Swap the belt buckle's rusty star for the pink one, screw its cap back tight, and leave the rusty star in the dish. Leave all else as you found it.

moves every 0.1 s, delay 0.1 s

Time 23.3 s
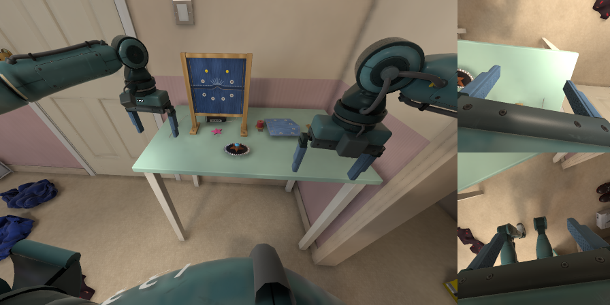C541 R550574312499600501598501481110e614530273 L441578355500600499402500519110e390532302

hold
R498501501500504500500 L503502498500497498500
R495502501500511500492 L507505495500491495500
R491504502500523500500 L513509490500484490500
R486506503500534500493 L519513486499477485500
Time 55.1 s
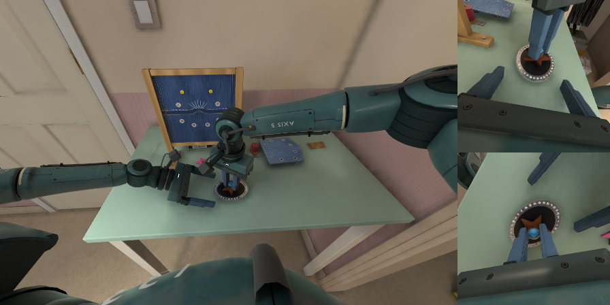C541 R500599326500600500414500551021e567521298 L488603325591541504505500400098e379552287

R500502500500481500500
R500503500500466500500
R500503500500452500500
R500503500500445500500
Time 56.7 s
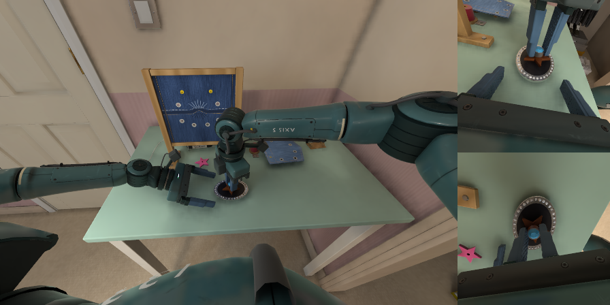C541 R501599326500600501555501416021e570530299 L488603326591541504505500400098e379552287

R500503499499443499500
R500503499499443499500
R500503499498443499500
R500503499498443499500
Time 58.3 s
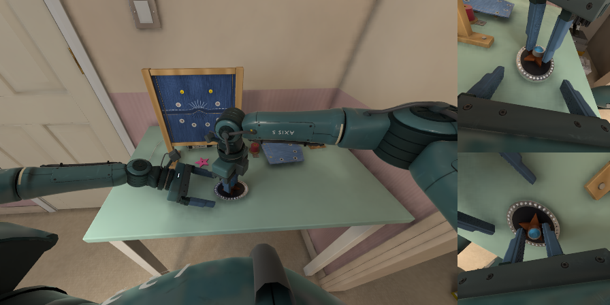C541 R500599326500600500558500582031e570533299 L488603325591541504505500400098e379552287

R500500501500552500500
R500500500500555500500
R500499499501556500500
R500499499501557499500
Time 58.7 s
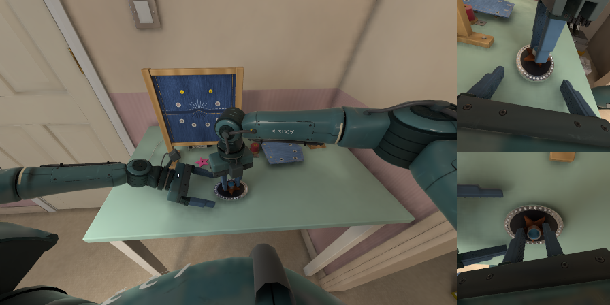C541 R500599326500600500597500525031e570533299 L488603325591541504505500400098e379552287

R501499500500557500500e498493500
R500500500500556500500
R500500501501556500500
R500500500501557500500
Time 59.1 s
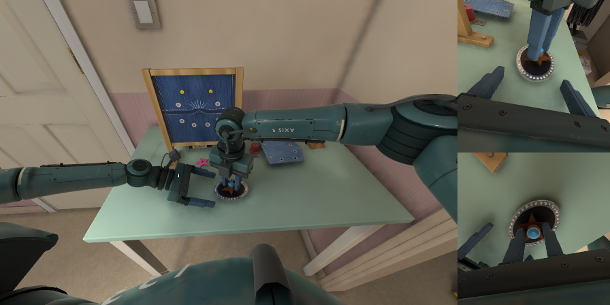C541 R501599326500600500585500447031e570530299 L488603325591541504505500400098e379552287

R500500500500557500500
R500500500500556500500
R500500500501556500500
R500500500501556500500
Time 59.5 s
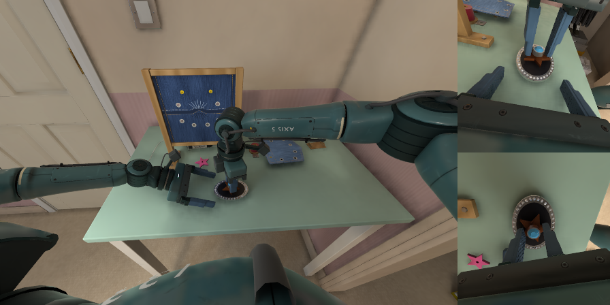C541 R500599326500600500520500402031e569529299 L488603325591541504505500400098e379552287

R500500500501557500500
R500500500500557500500
R500500500500556500500e498492499
R500500500501556500500
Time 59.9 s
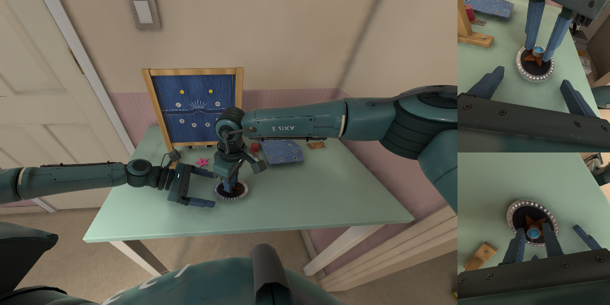C541 R500599326500600500443500418031e569527299 L488603325591541504505500400098e379552287

R500500500501557500500
R500500500500557500500
R500500500500556500500
R500500500500556500500
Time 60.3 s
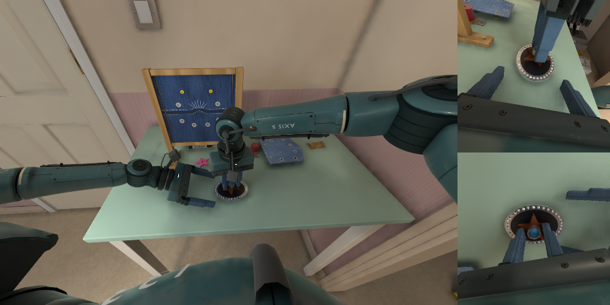C541 R501599326500600500403500475031e568524299 L488603325591541504505500400098e379552287

R500500500501557500500
R500500500501557500500
R500500500500554500500e495489498
R500500500500538500500
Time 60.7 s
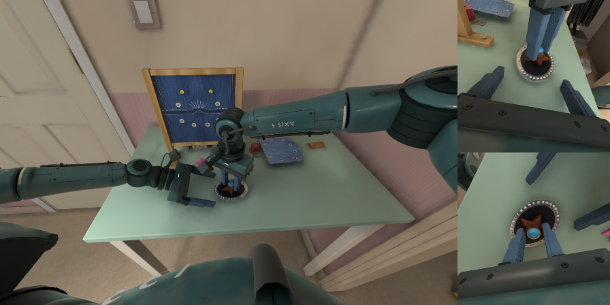C541 R500599326500600500421499562031e567521298 L488603325591541504505500400098e379552287

R500499500500522500500
hold
R500500500500503500500
hold
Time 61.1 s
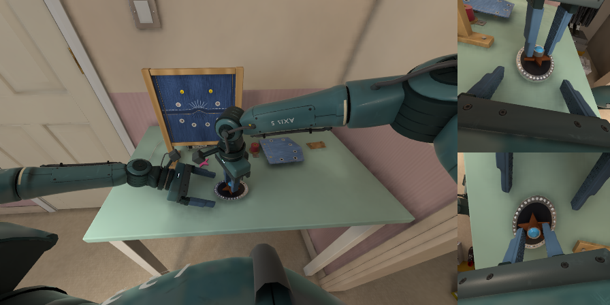C541 R501599326500600500450500587031e566518298 L488603325591541504505500400098e379552287

R500500500500500500469
R500500500
hold
hold
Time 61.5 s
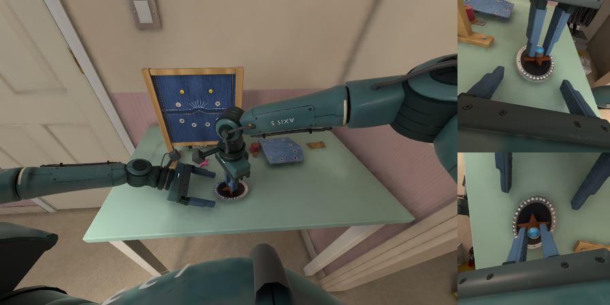C541 R501599326500600500451500587022e566518298 L488603325591541504505500400098e379552287

hold
hold
R500502500500491500500
R500503500500481500500
R500503500499466500500
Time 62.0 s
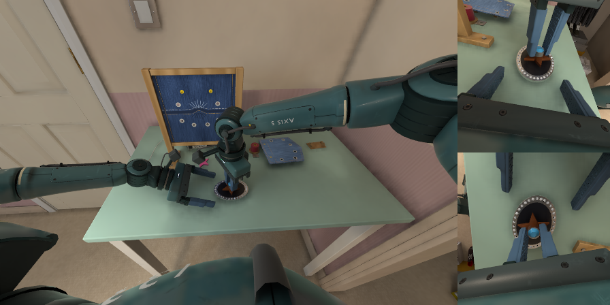C541 R500599326500600500450500587021e566519298 L488603325591541504505500400098e379552287

R500503500499454500500
R500503500500447500500
R500503500500445500500
R500503500499445500500
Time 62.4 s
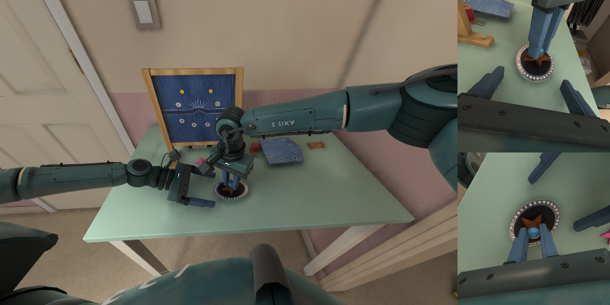C541 R500599326500600500409500541021e567522298 L488603326591541504505500400098e379552287

R500503500499445500500
R500503500499445500500
R500504500500445500500
R500504500500445500500
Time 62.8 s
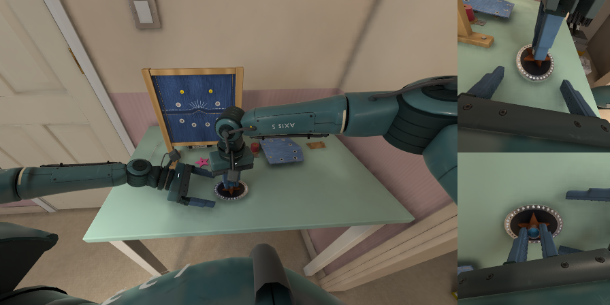C541 R500599326500600500406500465021e569525299 L488603326591541504505500400098e379552287

R500504500499445500500
R500504500499445500500e499504501
R500504500499445500500
R500504500500445500500
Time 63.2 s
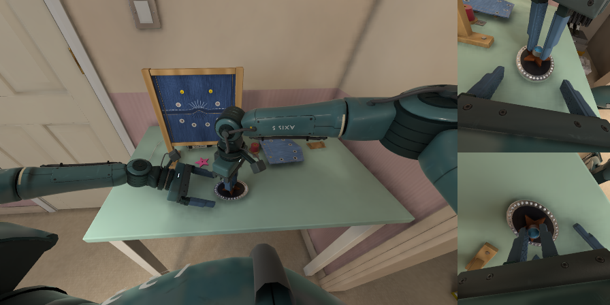C541 R500599326500600500458500409021e569527299 L488603326591541504505500400098e379552287

R500504500499445500500
R500504500499445500500
R500504500499445500500
R500504500499445500500
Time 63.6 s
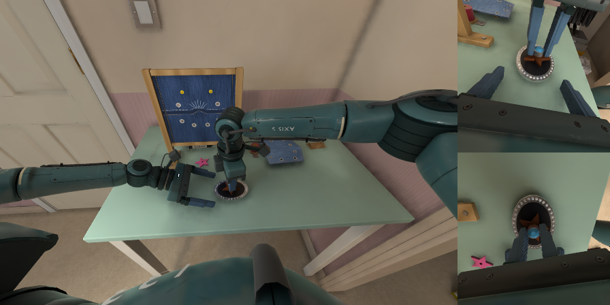C541 R500599326500600500533500406021e570529299 L488603326591541504505500400098e379552287

R500504500499445500500
R500504500499445500500
R500504500499445500500
R500504500499445500500
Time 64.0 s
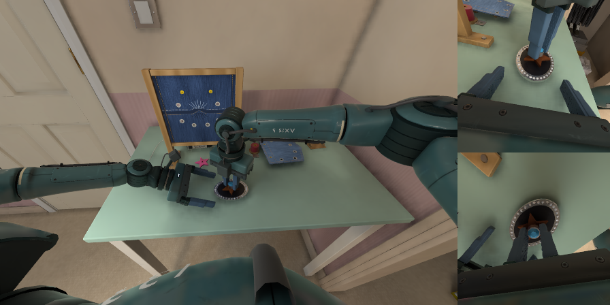C541 R500599326500600500590500456021e570531299 L488603326591541504505500400098e379552287

R500504500500445500500
R500504500500445500500e500501500
R500503500499447499500
R500502500499459499500
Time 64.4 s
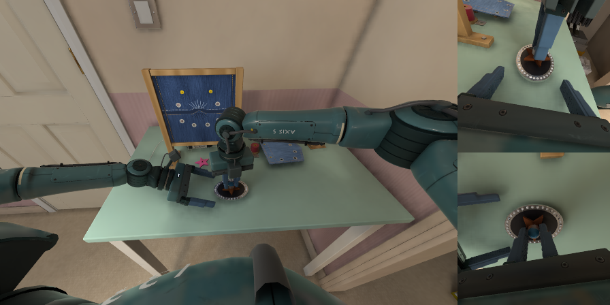C541 R500599326499600500595501532021e571532299 L488603326591541504505500400098e379552287

R500500500499472500500
R500497500500479500500
R500494500500480500500
R500491500500480500500
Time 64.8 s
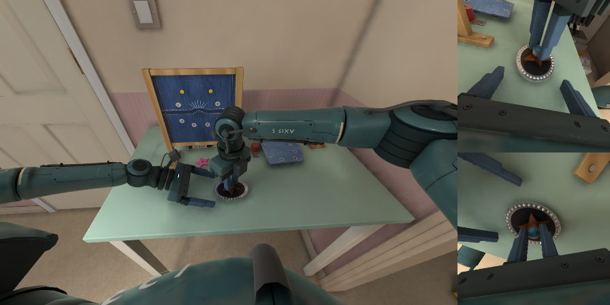C541 R500598326500600500572500569021e570532299 L488603325591541504505500400098e379552287

R500489500500482500500
R500489500500489500500
R500491500
R500495500
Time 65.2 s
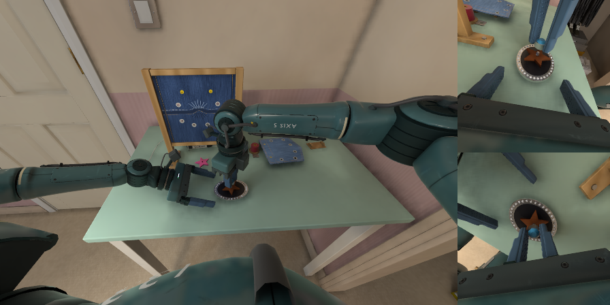C541 R500594326500600500551500586021e571531299 L488603325591541504505500400098e379552287

hold
hold
hold
R512500495 L502490499499502504500
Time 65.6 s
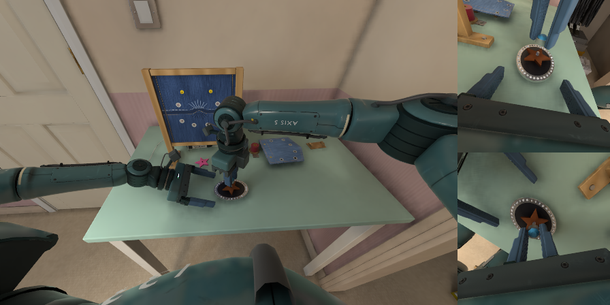C541 R500593326500600500551500586021e571530299 L488603325591541504505500400098e379552287

R525500490500501500500 L505481499498505509487
R538500484 L512481500500509514500
R544501481499502500500 L517490502502512516476e521477532
R547501480499502500500 L519494503503513517500
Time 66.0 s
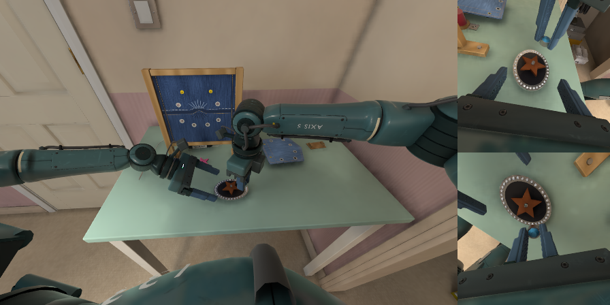C541 R509593322500600501551500586021e580530297 L490598325586550498498499400088e381546291

R546500480499502500500 L519495503503514516488
R537500483499502500500 L516496502502512512500
R527500488 L511498501501509509500
R514500494 L506499500
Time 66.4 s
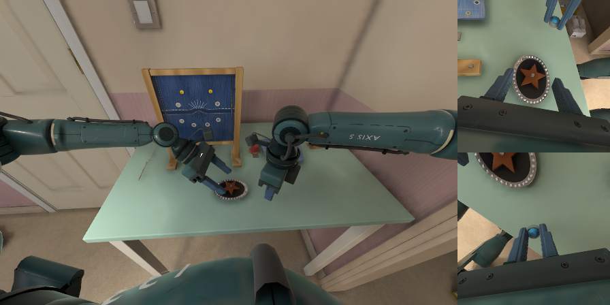C541 R529593314499600500554500584021e598529288 L498595327571569484478500403067e393539305

L502499500500502501500
hold
L500500500500500500500
hold
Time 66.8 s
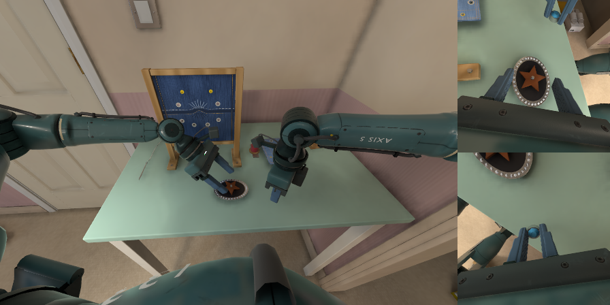C541 R531593313500600500554501584021e601529286 L500595327568571482474500403067e396537307

hold
L506506499
L512512497
L513514496
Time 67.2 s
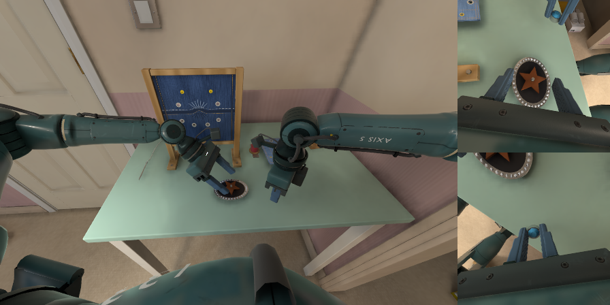C541 R531593313500600500554500584021e601529286 L500596326568571482475500403067e397538308

L511511498
R500500500 L507507499
hold
hold
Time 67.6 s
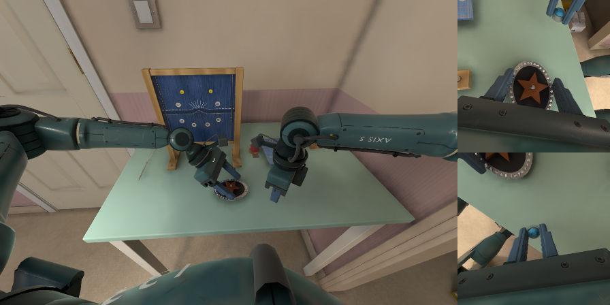C541 R531593313500600500554501584021e601529286 L505601325568571482475500403067e400539310

hold
L500500500500500500460
L500500500500500500460
L500500500500500500460
L500500500500500500460
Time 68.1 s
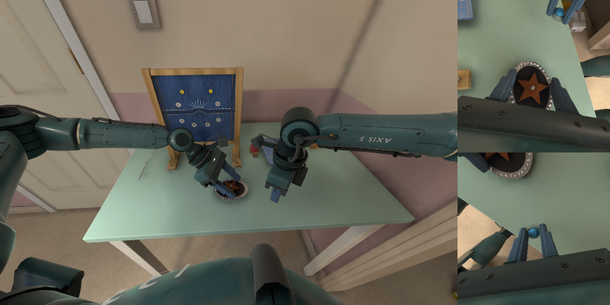C541 R531593313500600500554501584021e601530286 L505601325568571482475500403059e401539310

L500500500500500500490
L500500500500500500490
L500500500500500500490
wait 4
L500494500
L499489500
L499484500
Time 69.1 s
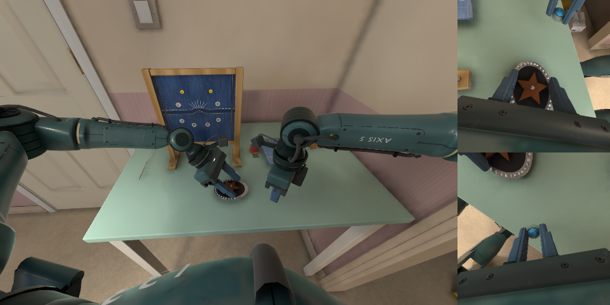C541 R531593313500600500554501584021e601530286 L505601325568571482475500403053e400539310

L500484500
L500489500
hold
hold
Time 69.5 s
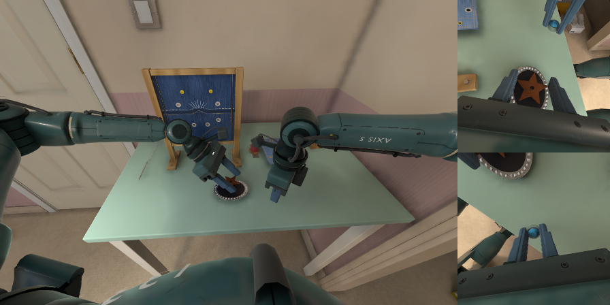C541 R531593313500600500554501584021e601530286 L505594325568571482475500403053e399537310

hold
L486498501501500500500
L470497501502500500500
L456495502503500501500e468497472
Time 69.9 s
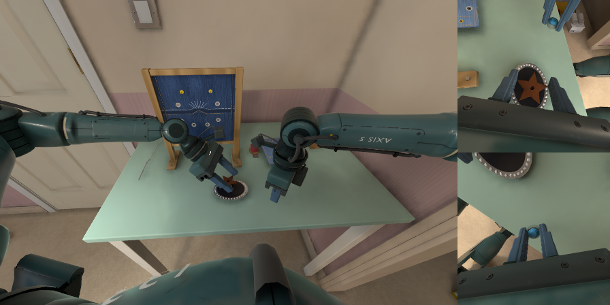C541 R531593313500600500554501584021e601529286 L503594325568571482475500403053e398537308

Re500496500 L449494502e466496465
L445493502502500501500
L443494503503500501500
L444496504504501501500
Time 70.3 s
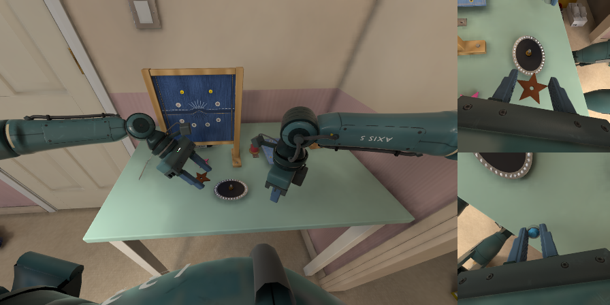C541 R531593313500600500554501584021e601529286 L480591326568572486475504403053e384536295

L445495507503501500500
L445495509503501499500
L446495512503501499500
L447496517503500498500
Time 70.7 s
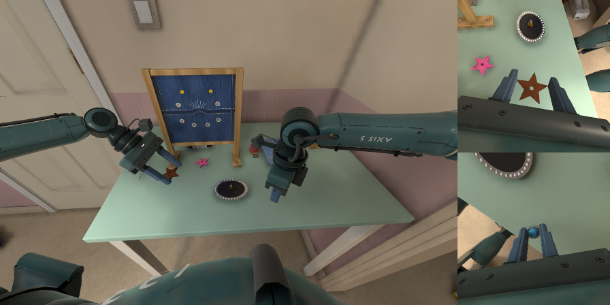C541 R531593313500600500554501584021e601529286 L456589329568572489474510404053e374538279

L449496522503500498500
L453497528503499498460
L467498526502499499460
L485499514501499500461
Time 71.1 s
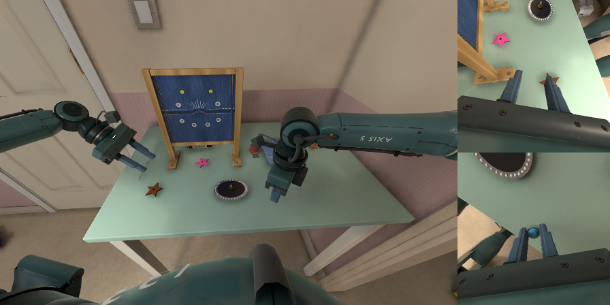C541 R531593313500600500554501584021e601529286 L438588338570571492475514404039e371539274

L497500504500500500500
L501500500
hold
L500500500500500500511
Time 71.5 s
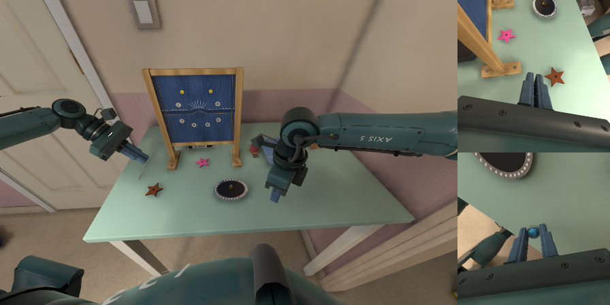C541 R531593313500600500554501584021e601529286 L434587341571570493475515404003e372539275

L499502498499501500500
L499505494498503501530
L500509490497505502500
L500511487496507502529
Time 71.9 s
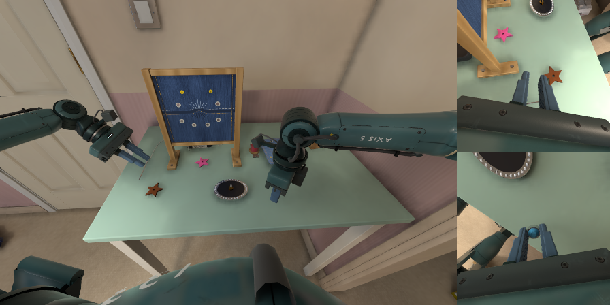C541 R531593313500600500554501584021e601529286 L434589340570571489473513405021e372539275

L500512486495508502500
L499513486495507502526
L499512486495507501500
L499511486495507501515
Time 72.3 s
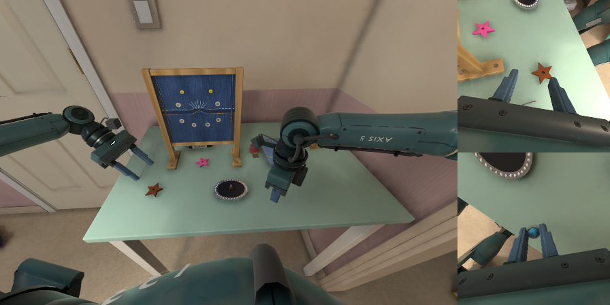C541 R531593313500600500554501584021e601529286 L434593335567572479464506407053e373539277

L500509489496506501500
L500507492497505501500
L500504496
hold
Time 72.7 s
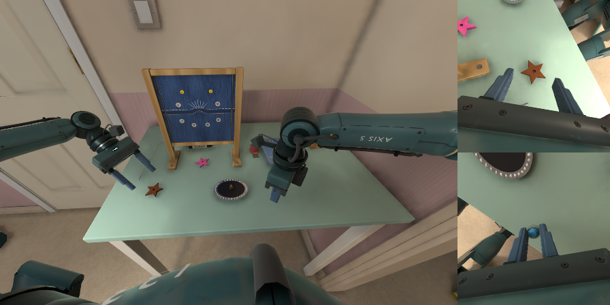C541 R531593313500600500554501584021e601529286 L434597330563571468455500411068e374540279

hold
hold
L505509497
L511517494
L513519493
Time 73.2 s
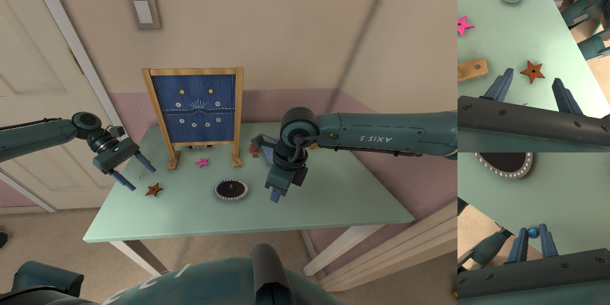C541 R531593313500600500554501584021e601529286 L434598329563571468455500411068e374540279

L511514495
L507508497
hold
hold
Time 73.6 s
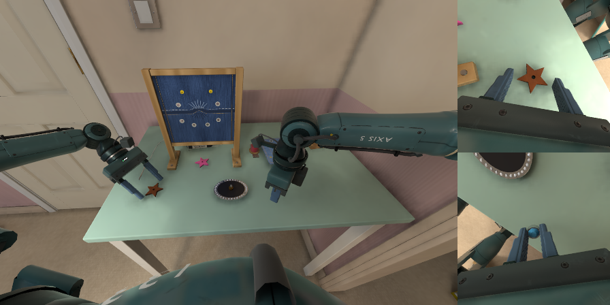C541 R531593313500600500554501584021e601529286 L439605327563571468455500411068e374541280

hold
L500501500
L500503500
L500505500
L500500500
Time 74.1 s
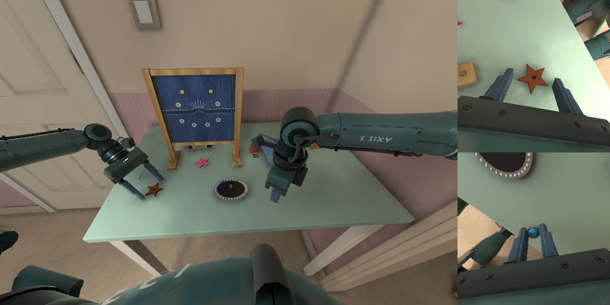C541 R531593313500600500554500584021e601529286 L439605327563571468455500411068e374542280

hold
hold
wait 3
L500500500500500500460
L500500500500500500460
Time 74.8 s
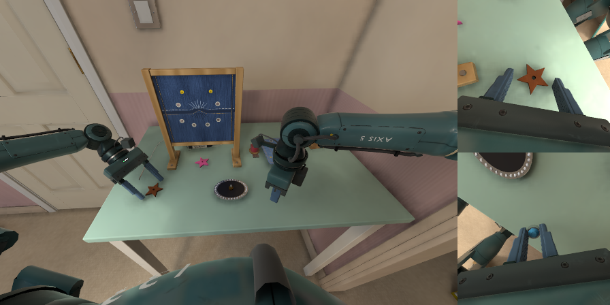C541 R531593313500600500554501584021e601529286 L439605327563571468455500411068e374542280

L500500500500500500460
L500500500500500500460
L500500500500500500490
L500500500500500500490
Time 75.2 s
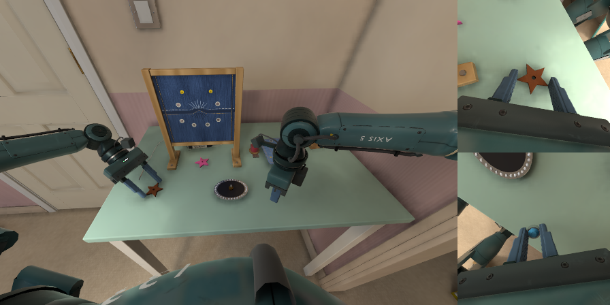C541 R531593313500600500554501584021e601529286 L439605327563571468455500411053e374542280

L500500500500500500490
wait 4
L499487501
L497475505500499500500
L490471517501495500500
L483476530501492500500
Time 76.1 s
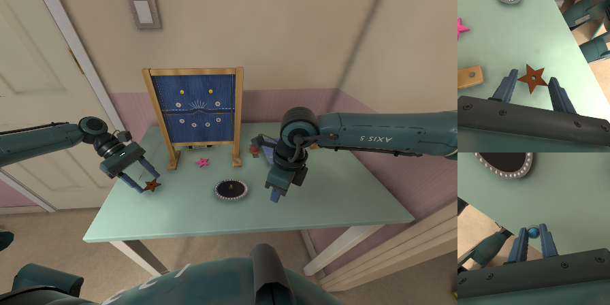C541 R531593313500600500554501584021e601529286 L438599328563571469456500410053e374541279

L478482540501490499500
L477487546502489499500
L479492550504488499500
L483495552505488499500
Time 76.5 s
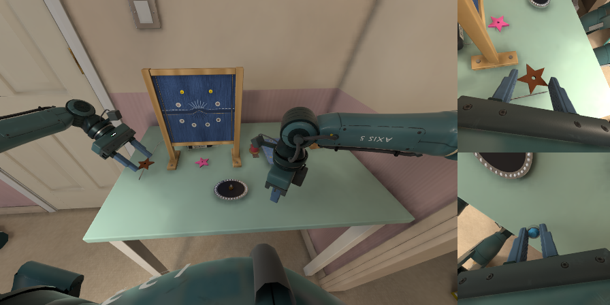C541 R531593313500600500554500584021e601529286 L429591346568571481470503405053e376540283

L489497554507489499500e516499526
L497498555508489499500
L509497553506490499500
L521497549503491499500
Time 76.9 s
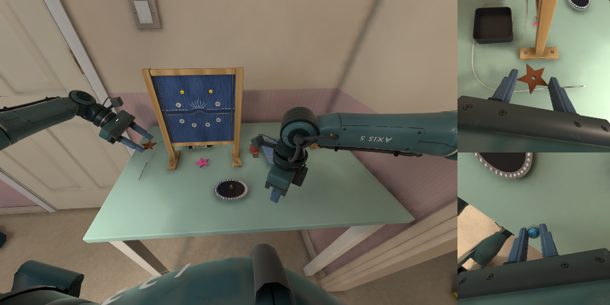C541 R531593313500600500554500584021e601529286 L425590365571571496484511402053e383540293

L533499542500492500500
L541501533498493500500
L547504525496494500500
L549507520495494500500e528501521
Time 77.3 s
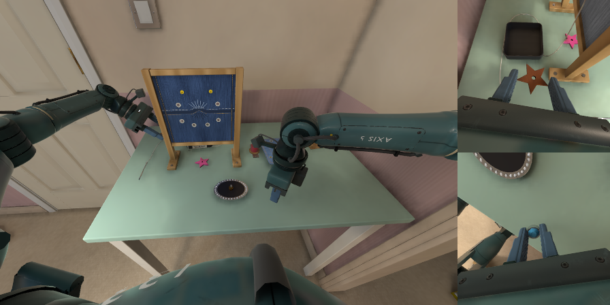C541 R531593313500600500554500584021e601529286 L439590384571570505496511401053e395542306

L551511515494494500500e528500519
L549511512494494500500
L541511509495495500500
L530509507497496500500
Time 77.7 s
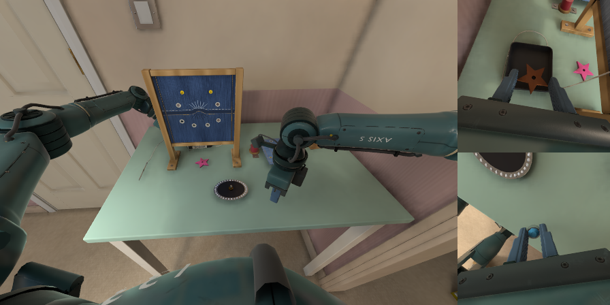C541 R531593313500600500554500584021e601529286 L460594390571571505504502400053e407543314

L516504504498498500500
L506501501
hold
hold
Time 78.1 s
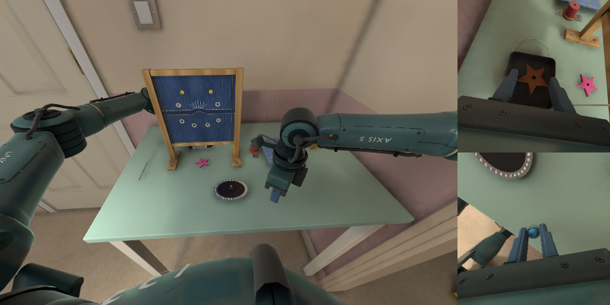C541 R531593313500600500554501584021e601529286 L466596391571571505507500400053e412544317

L499512501500498500500
L499522503500497500500
L499524503
L500517501500499500500
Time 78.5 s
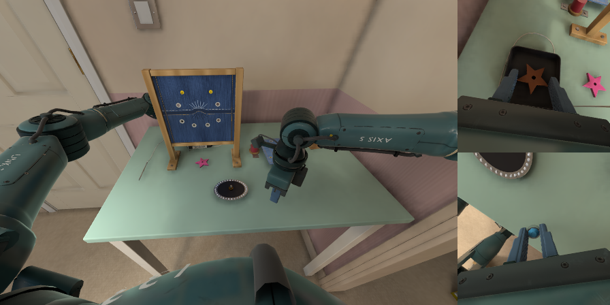C541 R531593313500600500554501584021e601529286 L466602392570571506509500400053e413546317

L500509500
L500503500500500500510
L500501500500500500507
hold
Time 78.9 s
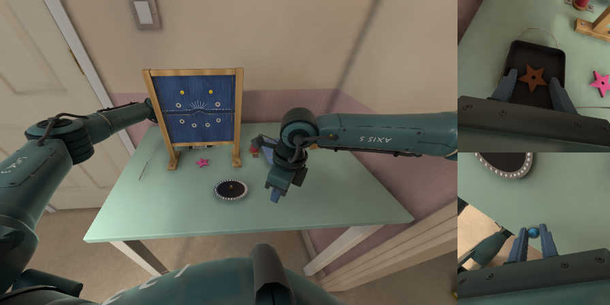C541 R531593313500600500554500584021e601529286 L466605392570571507510500400060e414549317

hold
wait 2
L500494500
L498486501501501500500
L491476499506505501500
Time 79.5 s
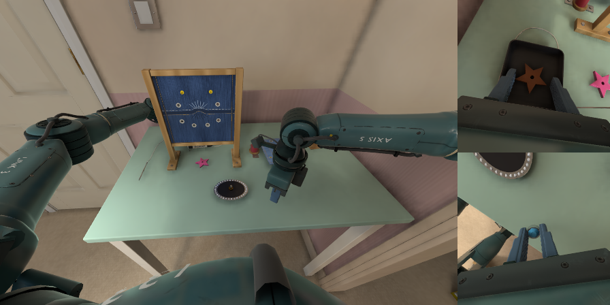C541 R531593313500600500554501584021e601529286 L466604392570571507510500400060e413549317

L481473495513510502500
L466477490523518504500
L454486486531526505500
L448490483536530507500
